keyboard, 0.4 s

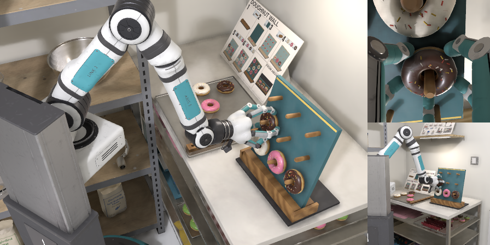R 238 939 1059, 88 23 43, -2 -87 50, 71, tips 0 -43 147, 42 -14 147, 26 35 147, -26 36 146, -41 -14 146. Base. Camera 1146, -2 66 75, 100 3 0

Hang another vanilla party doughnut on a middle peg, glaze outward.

> a20 r6 s10 z22 thumb 0 -13 0 index 12 -4 0 middle 6 9 0 ring -7 10 0 little -13 -4 0
